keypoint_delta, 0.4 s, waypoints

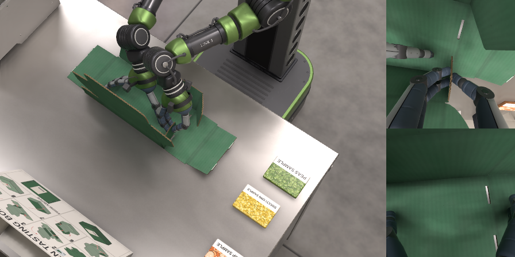R -193 1752 840, -31 88 -36, -80 -3 60, 126, tips 0 -103 127, 12 102 129, -12 102 128. L -72 1691 743, -15 95 -28, 86 -2 -51, 0, tips 0 7 144, 12 -7 147, -12 -6 145. Base. Camera 1752, -1 92 40, 100 1 0

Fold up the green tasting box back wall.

R502520503497505506497497505t500513510m500482512 L500504500503502506503502506t500478487i500520489m500517492 B500500500
